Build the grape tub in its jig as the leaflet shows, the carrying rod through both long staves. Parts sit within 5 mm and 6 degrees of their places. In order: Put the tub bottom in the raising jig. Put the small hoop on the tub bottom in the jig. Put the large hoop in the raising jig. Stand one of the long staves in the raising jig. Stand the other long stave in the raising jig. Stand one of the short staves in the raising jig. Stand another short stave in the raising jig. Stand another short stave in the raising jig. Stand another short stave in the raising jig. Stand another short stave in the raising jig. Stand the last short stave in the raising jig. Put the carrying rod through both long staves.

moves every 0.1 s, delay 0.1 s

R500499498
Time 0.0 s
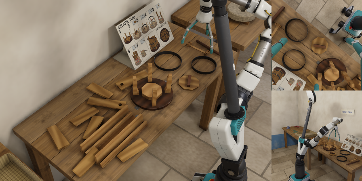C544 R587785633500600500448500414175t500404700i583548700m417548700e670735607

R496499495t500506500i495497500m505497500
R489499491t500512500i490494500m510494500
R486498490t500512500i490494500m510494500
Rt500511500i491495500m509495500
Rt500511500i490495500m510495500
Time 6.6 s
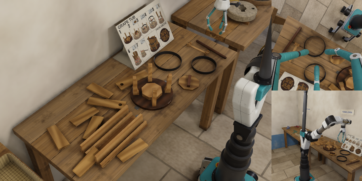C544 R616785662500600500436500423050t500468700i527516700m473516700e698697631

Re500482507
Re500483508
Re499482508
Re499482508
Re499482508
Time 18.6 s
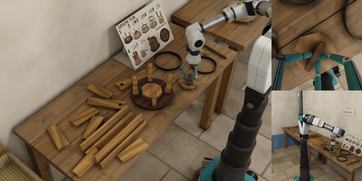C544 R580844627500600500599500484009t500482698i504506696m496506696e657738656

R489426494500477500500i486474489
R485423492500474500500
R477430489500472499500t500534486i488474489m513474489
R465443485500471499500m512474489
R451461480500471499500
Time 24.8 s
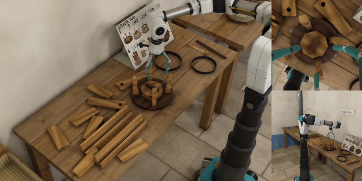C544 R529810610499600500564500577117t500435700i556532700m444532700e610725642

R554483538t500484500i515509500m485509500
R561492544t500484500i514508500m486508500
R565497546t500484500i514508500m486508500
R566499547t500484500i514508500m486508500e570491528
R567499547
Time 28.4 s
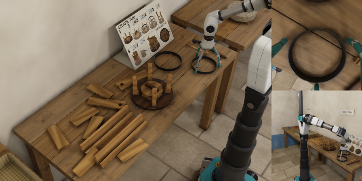C544 R607855667500600500564500577175t500405700i583548700m417548700e680732657

Rt500502500i498499500m502499500
Rt500508500i493496500m506496500
Rt500511500i491495500m509495500
Rt500511499i491495499m509495499
Rt500501500i498499500m502499500
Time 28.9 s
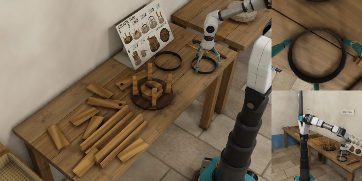C544 R607855667500600500564500577156t500416700i573542700m427542700e680732657

Rt500506501i492495502m509495502
Rt500514503i482490504m518489504
Rt500520502i475486503m524486503
Rm524486503
Rt500517502
Ri477485503
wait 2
R500493498
R500486498
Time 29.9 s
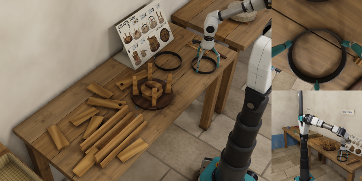C544 R607855667500600500564500577151t500419700i571541700m429542700e680732657

R497471497
R495456494
R490439491
R487427489i476487503
R484419487e506471504
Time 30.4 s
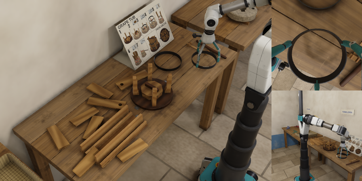C544 R604834665499600500564500577151t500419700i570541700m429542700e684725658

R482419485
R474427479
R466441473
R454460464
R444476457
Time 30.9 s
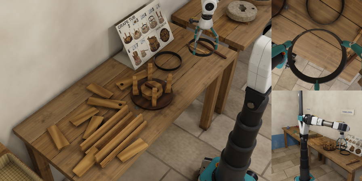C544 R591810655500600500564500577151t500419700i570542700m429542700e679717660

R436489451
R433495448i477486503m524487503e429506499
R431497447
R431497446
R431498446
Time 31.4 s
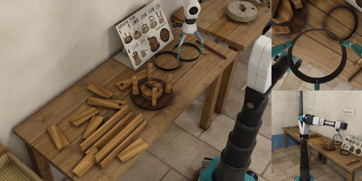C544 R563808635501600500564500577151t500419700i571541700m429542700e650720660

R431498447
R431498447
R432499447
R434500448
R438503450
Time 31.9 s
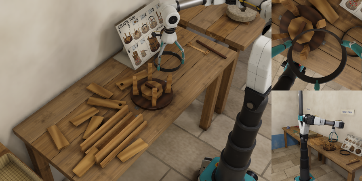C544 R538808617501600500564500577151t500419700i571541700m429542700e619723648

R449511458
R461520468
R477530481
R489536491t500517503i477488503
R497543497
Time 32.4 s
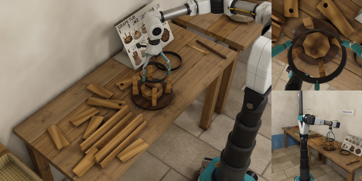C544 R522819605501600500564500577151t500419700i571542700m429542700e604729636

R500547499
R501549498
R501547498
R501538498
R501527498
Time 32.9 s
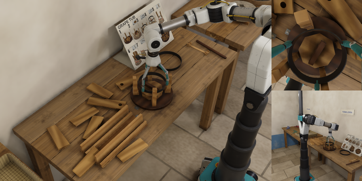C544 R522837605500600500564500577151t500419700i570542700m429542700e603738631

R500514499
hold
hold
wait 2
R500500498
R500502498
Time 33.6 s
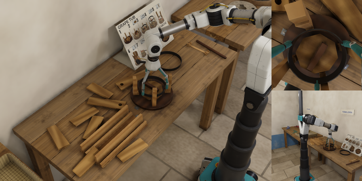C544 R522841605500600500564500577151t500419700i570542700m429542700e603740630

R500506498
R500509498
R500511498
R500510498m524488503
R500507498
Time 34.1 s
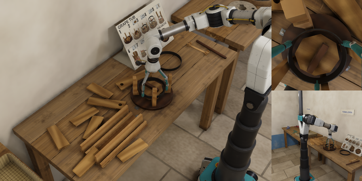C544 R522844605500600500564500577151t500419700i570542700m429542700e603742629

R500504498
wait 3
R500499499t500508501i488494502m512493502
Rt500499500i500499500m500500501
Ri501500500m499500500
Rt500499500i501501500m499501500
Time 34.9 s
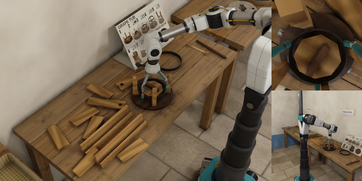C544 R522846604500600500564500577157t500417700i573544700m426545700e602743628

Rt500499500i501501500m499501500
Rt500498500i502501500m498501500
Rt500493500i505502500m496502500
Rm497501500
Rt500496500m498500500
hold
R501496499
R501492499
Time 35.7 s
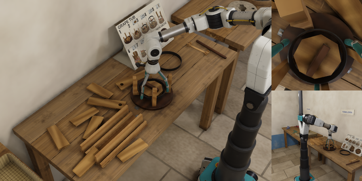C544 R522846604500600500564500577167t500410700i578546700m422546700e603743628

R500480499
R500465499
R500449499
R501436500
R504433506t500494500i506503500m494503500
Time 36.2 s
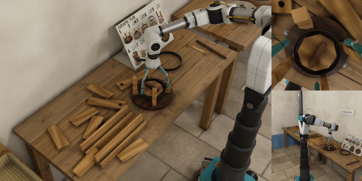C544 R522829605499600500564500577168t500409700i578546700m422546700e604736633

R509440517
R515456534
R522474552500501499500
R527487565
R530494573
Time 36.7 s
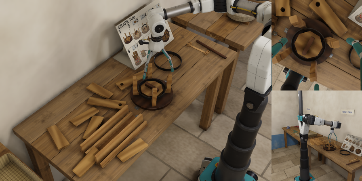C544 R529815623500600500564500577175t500404700i584549700m416548700e613726643

R532497576
R532498577
R532499578
R532499578
R531501576
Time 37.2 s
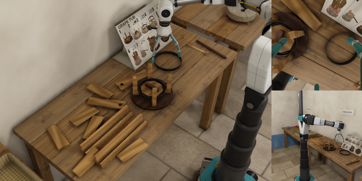C544 R541815652500600500564500577175t500404700i584549700m416549700e628725652

R530505572
R526517561
R520533546
R512549529
R506561514
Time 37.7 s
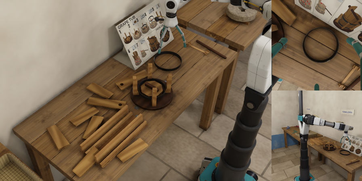C544 R550824676500600499564501577175t500404700i584549700m416549700e634729654

R502559504
R502548500
R501531499
hold
R500505498
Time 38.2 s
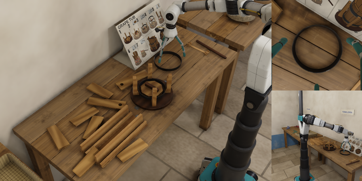C544 R551842677500600500564500577175t500404700i584549700m416549700e630738649

hold
hold
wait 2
Rt500495498i503502498m497502498
Rt500486492i512506492m488507492
Rt500478487i519511486m481511486
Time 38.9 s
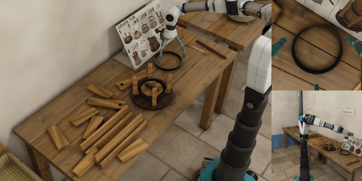C544 R551843677500600500564500577175t500393694i592553694m408553695e630738649

Rt500479487i519511486m481511486
Rt500487491i512507490m488507490
hold
hold
Rt500498499
R500500499t500503501i497498501m503498501
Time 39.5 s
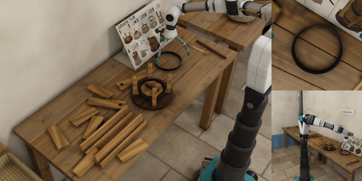C544 R551843677500600500564500577175t500377683i606561683m393562682e630738649

R500504499t500510505i492495505m508495505
R500510498t500513508i489494509m511494509
R501517498t500511508i489494509m510494509
R500521499t500505504i496498504m505497504
R500521499t500502501i498499501m503498502
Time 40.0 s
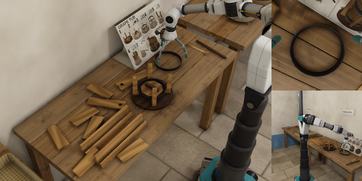C544 R551849677500600500564500577175t500392693i594554692m406554692e628741647

R500520498t500507502i492496503m509495504
R501516498t500502502i498499502m502499502
R500511498t500503501i497498501m503498501
R500506499t500509503i490494504m510494504
Rt500499500i501500500m499501500
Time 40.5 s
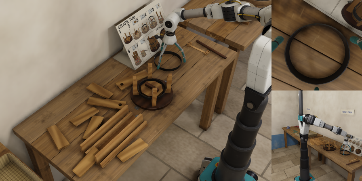C544 R551855677500600500564500576175t500399696i586550695m414550696e626744644

Rt500495499
Rt500506503i491495503m508495503
R501498498t500512504i492495504m509494504
Rm507496503
Rt500504502i493496503m505498502
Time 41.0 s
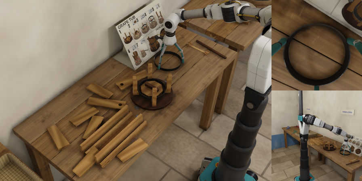C544 R551855677500600500564500577175t500405698i583548698m418547699e626744644

Rt500510503i483490505m514492504
Rt500517505i475486506m522486506
Rt500522505i470483506m527484506
Rm527484506
Ri472484506
Rm527485506
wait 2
R501494498
R500487497
R498472493
R495457487
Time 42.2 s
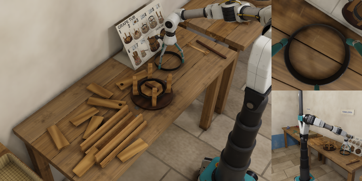C544 R551853677500600500564500577173t500407699i581547699m420547699e627743646

R492441478
R489431470
R487425464
R485425460
R483434454e495469506
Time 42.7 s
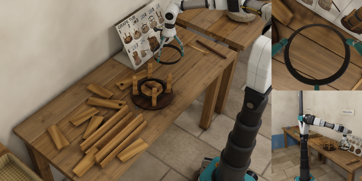C544 R546826666500600501564500577173t500407699i581547699m420547699e632730653

R480446446e489474501
R476464436
R473479427
R470490422
R469495419
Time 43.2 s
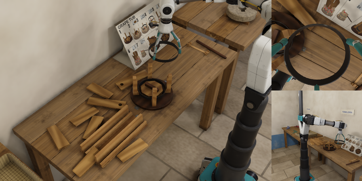C544 R538812644500600500564500577173t500407699i581547699m420547699e624723650

R469497418
R470499419t500520505m528486506
R473503427
R478506440
R485508459
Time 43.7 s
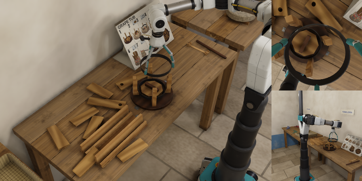C544 R525813613500600500564499576173t500407699i581547698m420547699e607725639

R492508476
R497505489
hold
R500500498
hold
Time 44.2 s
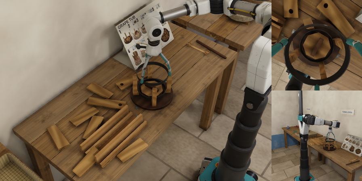C544 R522815605500600500564500576173t500407699i581547698m420547699e604727637

hold
hold
R501500498i471485506m528485506
R501503498
R501507498500500501500
R500510499
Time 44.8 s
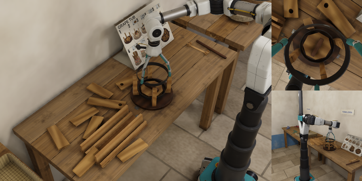C544 R522817604500600500564500577173t500407699i580548698m420547699e604728636

R500511499
R500510499
R500507498
R500505498
hold
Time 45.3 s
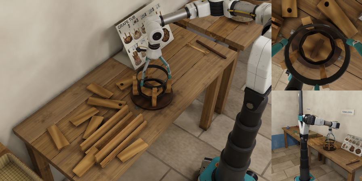C544 R522821605499600500564501577173t500407699i580548698m420547699e604730636

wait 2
Rt500510503i486492504m514493504
Rt500501500i500500501m500500501
Rt500499500i501500500m499500500
Rt500498500i501500500m499500500
Rt500498500i501500500m499500500
Rt500498500i501501500m498501500
Rt500494498i506503498m494503498
